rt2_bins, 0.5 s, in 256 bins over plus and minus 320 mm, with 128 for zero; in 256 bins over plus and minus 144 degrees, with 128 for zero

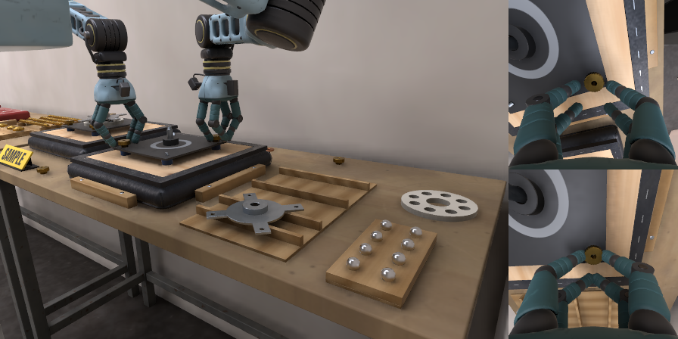R 421 -117 85, 0 0 -100, 100 -5 0, 17, tips 19 -16 131, 19 17 131, -19 4 127, -19 -5 127. L 289 70 84, 0 -1 -100, -95 32 0, 34, tips 19 25 131, 19 -25 131, -19 -24 131, -19 24 131. Base. Camera -182 -669 255, 76 58 -30, 60 -80 -3

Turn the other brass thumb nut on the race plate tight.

0 127 128 128 128 128 118 250 128 128 128 128 128 128 128 128 128 128 128 128 128 128 128 128 128 128 178 128 128 128 128 128 128 128 128 128 128 128 128 128 128 128
